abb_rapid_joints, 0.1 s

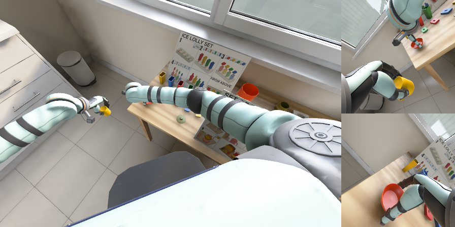R joints 60 9 -65 56 52 -107 144, 552 -61 25, 0 0 -100, 66 -75 0, 79, tips 12 -8 104, 18 82 106, 3 86 105. L joints 44 56 -54 106 63 -58 41, 493 168 113, 0 0 -100, -82 58 0, 29, tips 13 -19 104, 18 -59 105, 3 -60 105. Torso joints 253. Base. Camera 118 -22 650, 42 -18 -89, -33 -94 4
T_ROB_R: MoveAbsJ [60.0,9.1,-65.3,55.9,51.8,-106.5,143.6], vmax, fine, tool0;
T_ROB_R: g_MoveTo 79.1;
T_ROB_R: Set_thumb [12.4,-7.6,104.1];
T_ROB_R: Set_index [17.6,82.2,106.3];
T_ROB_R: Set_middle [3.2,86.0,105.3];
T_ROB_L: MoveAbsJ [44.4,55.6,-54.0,106.3,63.1,-58.0,40.7], vmax, fine, tool0;
T_ROB_L: g_MoveTo 28.7;
T_ROB_L: Set_thumb [13.1,-18.5,104.3];
T_ROB_L: Set_index [18.0,-59.3,105.2];
T_ROB_L: Set_middle [3.2,-60.5,105.2];
Set_torso [253.5];
Set_base [0.0,0.0,0.0];

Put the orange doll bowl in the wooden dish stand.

T_ROB_R: MoveAbsJ [60.0,9.2,-65.3,56.1,51.8,-106.5,143.7], vmax, fine, tool0;
T_ROB_R: g_MoveTo 76.7;
T_ROB_R: Set_thumb [12.4,-5.5,104.1];
T_ROB_R: Set_index [17.8,85.7,104.9];
T_ROB_R: Set_middle [3.2,83.0,105.3];
T_ROB_L: g_MoveTo 14.3;
T_ROB_L: Set_thumb [14.1,-29.9,102.2];
T_ROB_L: Set_index [17.0,-52.0,104.0];
T_ROB_L: Set_middle [4.2,-55.4,103.2];
